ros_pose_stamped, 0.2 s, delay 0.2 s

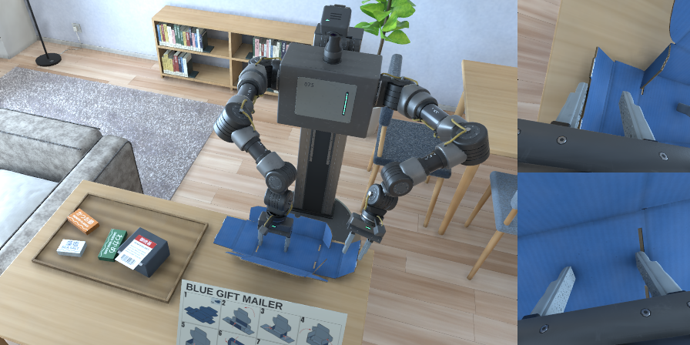R 599 -68 16, 15 0 -99, -3 -100 0, 80. L 605 197 78, 46 -24 -86, -5 -97 24, 43. Base. Camera 1499 108 1227, -70 -18 -69, -26 96 1
right_pose: {position: {x: 0.5991, y: -0.0679, z: 0.0160}, orientation: {x: 0.997, y: -0.017, z: 0.073, w: 0.001}}
right_gripper: {position: 0.0803}
left_pose: {position: {x: 0.6051, y: 0.1965, z: 0.0780}, orientation: {x: 0.963, y: 0.003, z: 0.237, w: 0.125}}
left_gripper: {position: 0.0428}
base: {forward: 0.0000, left: 0.0000, turn_left: 0.000}

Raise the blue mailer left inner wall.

right_pose: {position: {x: 0.5980, y: -0.0683, z: 0.0059}, orientation: {x: 0.997, y: -0.015, z: 0.070, w: 0.000}}
left_pose: {position: {x: 0.6031, y: 0.2337, z: 0.0461}, orientation: {x: 0.932, y: 0.042, z: 0.224, w: 0.280}}
left_gripper: {position: 0.0398}
